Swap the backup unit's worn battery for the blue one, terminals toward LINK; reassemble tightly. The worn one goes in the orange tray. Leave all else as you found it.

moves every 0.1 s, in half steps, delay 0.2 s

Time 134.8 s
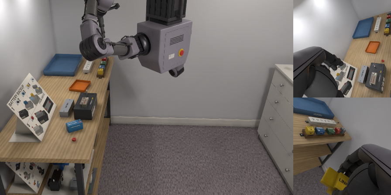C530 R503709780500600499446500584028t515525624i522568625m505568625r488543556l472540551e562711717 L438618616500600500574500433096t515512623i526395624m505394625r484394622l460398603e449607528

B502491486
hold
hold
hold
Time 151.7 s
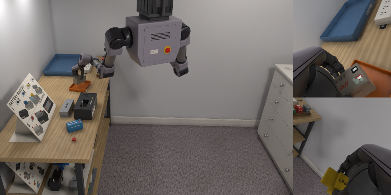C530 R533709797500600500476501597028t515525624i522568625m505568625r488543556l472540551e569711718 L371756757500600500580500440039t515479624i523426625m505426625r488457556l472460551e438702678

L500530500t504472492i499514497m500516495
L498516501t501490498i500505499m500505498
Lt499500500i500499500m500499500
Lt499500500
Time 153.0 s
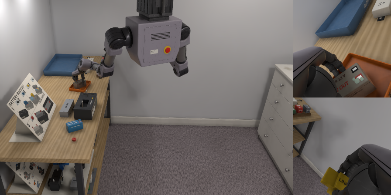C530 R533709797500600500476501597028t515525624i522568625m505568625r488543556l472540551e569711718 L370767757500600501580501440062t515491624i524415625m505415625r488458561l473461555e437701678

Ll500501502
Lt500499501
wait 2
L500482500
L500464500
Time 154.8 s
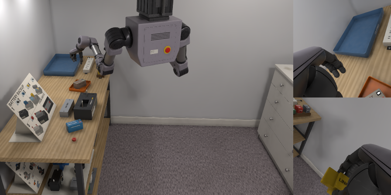C530 R533709797500600500476500597028t515525624i522568625m505568625r488543556l472540551e569711718 L370721757500600501580501440058t515489625i524417625m505417625r489460566l473463559e437699681

hold
hold
B497499503
B488495511
B476490522
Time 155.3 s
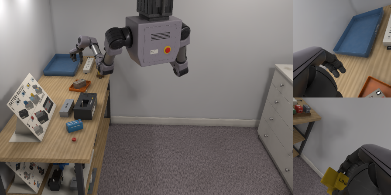C530 R533709797500600500476501597028t515525624i522568625m505568625r488543556l472540551e569711718 L370721757500600501580500440058t515489625i524417625m505417625r489460566l473463559e437699682

B463485533
B454481542
B447477550
B442474555
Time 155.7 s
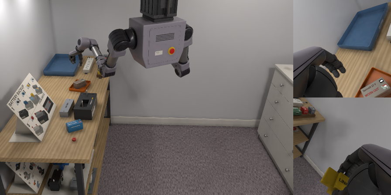C530 R532709793500600500472501596028t515525624i522568625m505568625r488543556l472540551e572711715 L371721747500600501582500443058t515489625i524417625m505417625r489460566l473463559e443699671

B440473556
B442474553
B448477549
Rt505532488i499483495m500484493 B455480543
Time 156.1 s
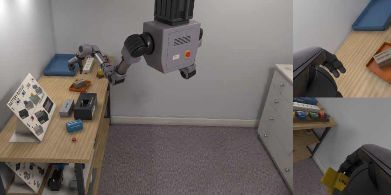C530 R532709778501600499456501590028t515525624i522568625m505568625r488543556l472540551e582711708 L380721705500600501591500458058t515489625i524417625m505417625r489460566l473463559e461699645

B464484534
B475490523
B489496511
hold
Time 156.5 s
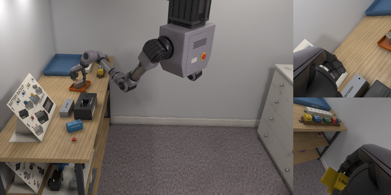C530 R533709766501600500445501584028t516525624i522568626m505568625r488543556l472540551e592711704 L392721675500600501595500470058t515489625i524417625m505417625r489460566l473463559e480699626

hold
hold
hold
hold
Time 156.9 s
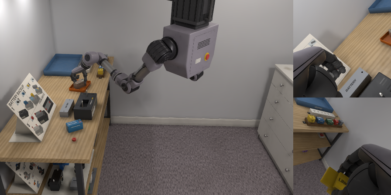C530 R533709765500600500443500582028t516525624i522568626m505568625r488543556l472540551e593711703 L394721671500600501596501472058t515489625i524417625m505417625r489460566l473463559e482699624

L500512467500510500500t500501500i500499500m500499500
L501526431500520500500
L500540394499530498500
L501542383500536500500
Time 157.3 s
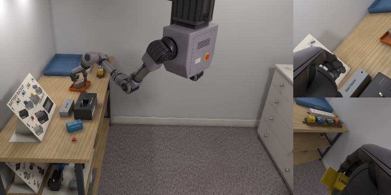C530 R533708765500600500443500582028t516525624i522568626m505568625r488543556l472540551e593711704 L394722670500600501595501469058t515489625i524417625m505417625r489460566l473463559e482700622

L501544374500538500500
L502548371500540500500
L498548368500540500500
Rt503533488 L499548375501538497500
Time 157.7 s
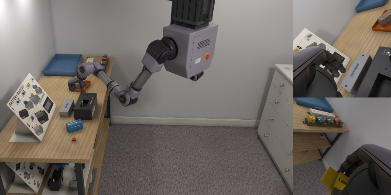C530 R533709765500600499443501582028t516525624i522568626m505568625r488543556l472540551e593711704 L394730646500600500585500448059t515490625i524416625m505416625r489460566l473463559e481708594

L500558385501538497500
L500566401502536499500
L499572436502528499500
L498568468502520499500
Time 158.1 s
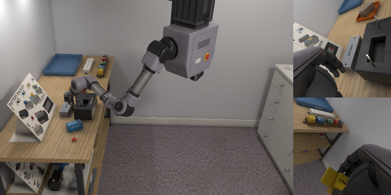C530 R533709765500600499443501582028t515525624i522568626m505568625r488543556l472540551e594711704 L394741620500600499567500426059t515490625i524416625m505416625r489460566l473463559e478701559

L499544494
hold
L500502500
hold
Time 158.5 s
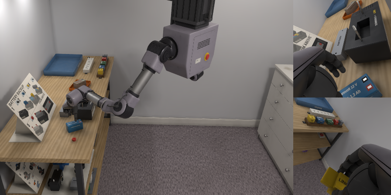C530 R533709765500600500443500582028t515525624i522568626m505568625r488543556l472540551e593711704 L395754612500600500555500416059t515490625i524416625m505416625r489460566l473463559e478699553

hold
hold
L500498500500502500500
L499498503
hold
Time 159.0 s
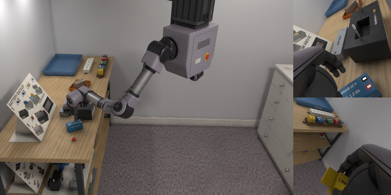C530 R533709765500600500443501582028t515525624i522568626m505568625r488543556l472540551e593711703 L395754612500600500555500416059t515490625i524416625m505416625r489460566l473463559e478699554

hold
hold
L500522500
L500542500500498500500
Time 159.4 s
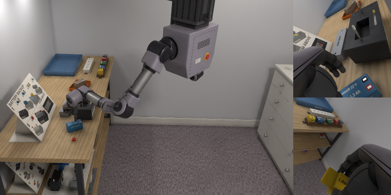C530 R533709765500600500443501582028t515525624i522568626m505568625r488543556l472540551e593711703 L394754612500600500554500416059t515490625i524416625m505416625r489460566l473463559e478699554

L502548499
L500542500
L500536500
L500532500
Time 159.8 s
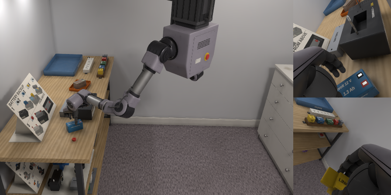C530 R533709765500600500443500582028t515525624i522568626m505568625r488543556l472540551e593711703 L395762612501600500555500416059t515490625i524416625m505416625r489460566l473463559e479701557

L500522500
hold
hold
Li500502500m500502500
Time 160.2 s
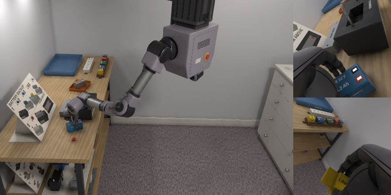C530 R533709765500600500443500582028t515525624i522568626m505568625r488543556l472540551e593711703 L394767612500600500555500416059t515490625i524416625m505416625r489460566l473463559e479702561

Lt500496500i500505500m500505500
Lt500493500i499508500m500508500
Lt500490500i499510500m500510500
Lt500489500i499510500m500510500
Rt503532488i499483495m500485494 Lt500491500i500505500m500505500
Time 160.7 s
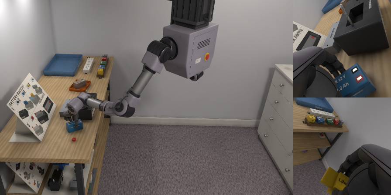C530 R533709765500600500443501582028t515525624i522568626m505568625r488543556l472540551e593711703 L394767612500600500555500416048t515485625i523422625m505422625r489460566l473463559e479703561

Lt501486497i500507499m500506498r500500499l500500499
Lt503469490i499515496m500514494r500500497l500500498
Lt505457482i498522493m500521491l500500497
Lt505458483r500500497
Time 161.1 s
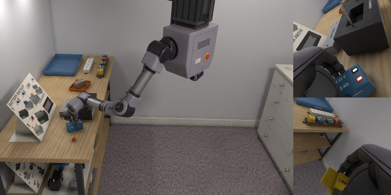C530 R533709765500600500443501582028t515525624i522568626m505568625r488543556l472540551e593711703 L394767612500600500555500416040t515481625i523426626m505426626r489460565l473463559e479703561

Lt505456482i498525493m500523491r500500497l500500498
Ll500500498
Li498524493r500500497l500500498
L499494498t505460485i498522494m500521493l500500498
L499472498500496500500t505463487i498521494m500520493r500499497l500499498
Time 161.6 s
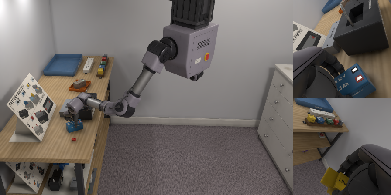C530 R533709765500600500443501582028t515525624i522568626m505568625r488543556l472540551e593711703 L395767612500600500555500416039t514480624i523427625m505426625r489460560l473463555e479703561

L498440501500490500500t504465488i498519495m500519494l500499498
L496404502498482501500t504468489i499518495m500517494r500499498l500499498
L496380502498476501500t504469491i499517496r500499499
L498374505500472500500t504470491m500516495r500499499l500499499
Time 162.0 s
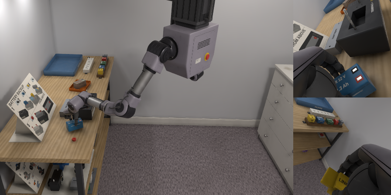C530 R533709765500600500443501582028t515525624i522568626m505568625r488543556l472540551e593711704 L395762612500600500558500418039t514480624i523427625m505426625r488459557l473462553e480702558

L500376515502470499500t504469491r500499499
L506386541500464500500
L511404566500460500500t503467490i499518496m500517494l500499499
L515428594500456500500t504466489
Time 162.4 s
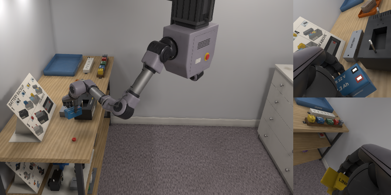C530 R533709765500600500443501582028t515525624i522568626m505568625r488543556l472540551e593711704 L395738613500600500572500431039t515481624i523427625m505427625r488458556l472461551e478696549

L516452610500456500500
L519470621500458500500
L521480622500460500500
L522496618499460498500
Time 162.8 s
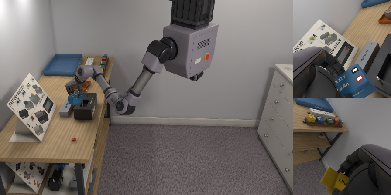C530 R533709765501600500443500582028t515525624i522568626m505568625r488543556l472540551e593711703 L397723630500600500590500456039t515481624i523427626m505427625r488457555l472460550e480707575

L518516604497460499500t503467490
L511548572498466501500
L508574536498474501500
L505582511498480501500
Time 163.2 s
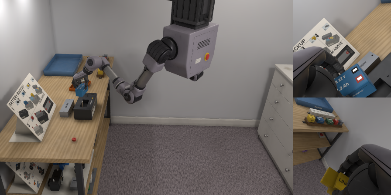C530 R533709765501600500443500582028t515525624i522568626m505568625r488543556l472540551e593711703 L401722653500600501599500485039t515481624i523427626m505427625r488457555l472460550e488707611

L503566505500486500500
L499536503
L498512501500498500500
L498498501t504468490i499517495
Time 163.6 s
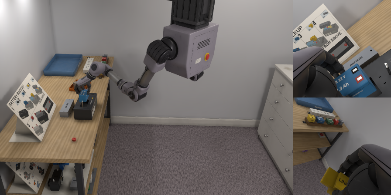C530 R533709765501600500443501582028t515525624i522568626m505568625r488543556l472540551e593711703 L402737658500600500600500501039t514481624i523427626m505427625r488457555l472460550e494708616

hold
L501500502
L499512503t504466489i499518495
L496528502t504465488m500518493
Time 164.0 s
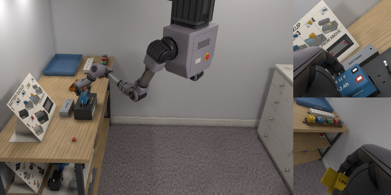C530 R533709765500600500443501582028t515525624i522568626m505568625r488543556l472540551e593711703 L402739658500600500600500502039t515481624i523427626m505427625r488457555l472460550e494708615

L496532502
L498528501
L498526501
L498528501
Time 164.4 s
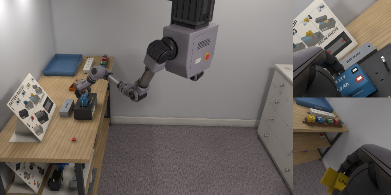C530 R533709765500600500443501582028t515525624i522568626m505568625r488543556l472540551e593711703 L402744658500600500600500502039t515481624i523427625m505427625r488457555l472460550e494708615

L500530500t504464488i499519495
L500526500
L498514501
L498502501
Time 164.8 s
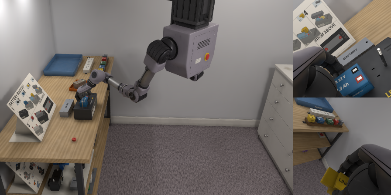C530 R533709765500600500443501582028t515525624i522568626m505568625r488543556l472540551e593711703 L402751658500600500600500502039t515481624i523427625m505427625r488457555l472460550e495709614

Lt504465489i499518495m500517494
hold
L500504500t503473493i499514497m500513496
Lt501491499i500505499m500505499
Lt500501500i500499500m500499500
hold
Li500499500m500499500
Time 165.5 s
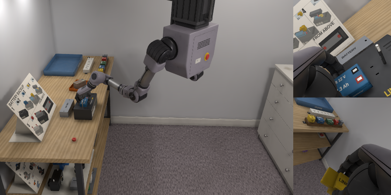C530 R533709765500600500443500582028t515525624i522568626m505568625r488543556l472540551e593711703 L401753658500600500600500502041t514482625i523427625m505427625r488457555l472460550e495709614

Lt501500500i500499500m500499500
Lt500502500i500497500m500497500
Lt501506500i501492500m500492500r500501503l500501503
Lt501509500i501488500m500489500r500501505l501502505
Lt501510500i501487500m500489500r500501506l501503506
Lm500491500r500501506l500501505
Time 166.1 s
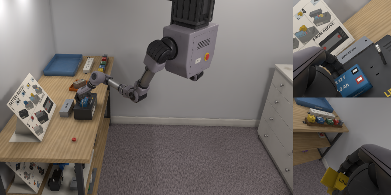C530 R533709765500600500443501582028t515525624i522568626m505568625r488543556l472540551e593711703 L401753658500600500600500502051t515487624i523421625m505421625r488458557l472461552e494709614

Lt500504499i500499500r500501505l500500504
Rt505533487i499483495 Lt500500499m500499500r500501504
Lt500497500i500505500m500503500
Lt500483500i500507500m500508500r500500499l500500499
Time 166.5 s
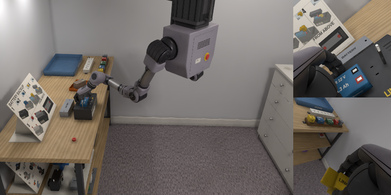C530 R533709765500600500443500582028t515525624i522568626m505568625r488543556l472540551e593711703 L401753658500600500600500502068t515495624i524411625m505412625r489459564l473462558e495709614

Lt502468496i499514499m500515498r500500497l500500497
L502500499t502464493i499517499m500517497
L499488498t502477495i499512499r500500497l500500498
L497470497t501485497i500506499m500507499r500500497l500500498
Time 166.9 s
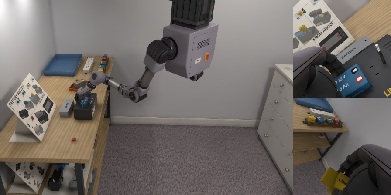C530 R533709765500600500443500582028t515525624i522568626m505568625r488543556l472540551e593711703 L402753658500600500600500502043t515481624i523422625m505424624r489460564l473462557e495709614

L500452491500504500500t501492499i500503500m500505500l500500498
L508440483501510502500t500501500i500499500m500501501r500500497l500500498
L521426464500518500500t500503500i500498500m500499500r500499498l500499498
L535412446500526500500r500499501l500499501
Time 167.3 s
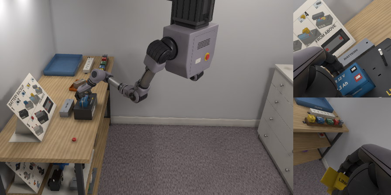C530 R533709765500600500443501582028t515525624i522568626m505568625r488543556l472540551e593711703 L402747657500600500600500500041t515479624i523423625m505423625r489460560l473462554e495709614

L541410437499532498500t500504500i500501500m500499500r500501506l500501505
L544410433499534498500t500506500i500498500m500497500r500501506
L544404433499536498500t500509500i501494500m500493500r500501505l500501504
L543406436499534498500r500500502
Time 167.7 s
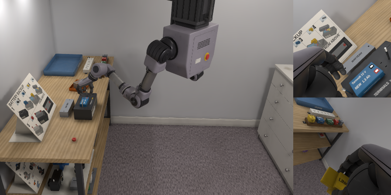C530 R533709765500600500443501582028t515525624i522568626m505568625r488543556l472540551e593711704 L409729646499600500598501481046t515483624i523422625m505422625r489460563l473462557e498712604

L536424448499528498500
Rt503532488 L528444461498522496500
L515470480
L505490491
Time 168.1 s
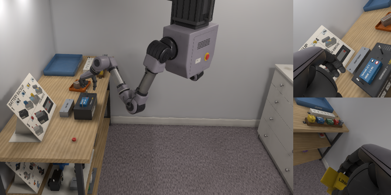C530 R533709765500600499443501582028t515525624i522568626m505568625r488543556l472540551e593711704 L417711634498600500592501460060t515490624i524416625m505416625r489460566l473463559e493713587

hold
hold
L500500500
hold
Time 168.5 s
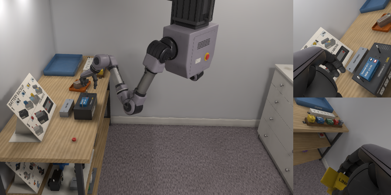C530 R533709765500600500443501582028t515525624i522568626m505568625r488543556l472540551e593711704 L419709632500600500590500457060t515491624i524416625m505416625r489460566l473463559e489712582

B501502503
B502508511
B504516522
B505525535
B506533547
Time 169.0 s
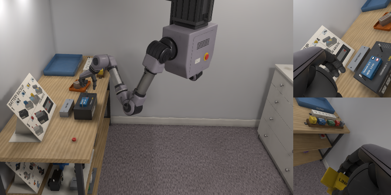C530 R528708763500600500442500581028t515525624i522568626m505568625r488543556l472540551e591711703 L417709629500600500591500459060t515491624i524416625m505416625r489460566l473463559e489712581

B506540557
B507546565
B508550571
B509554578
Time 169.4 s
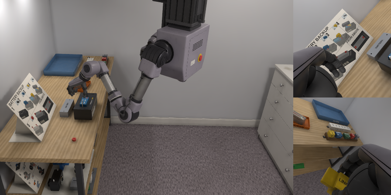C530 R498709747501600500431501572028t515525624i522568626m505568625r488543556l472540551e571711697 L406709598500600500596500472060t515491624i524416625m505416625r489460566l473463559e485712563

B509557581
B508558581
B508556579
B508554577
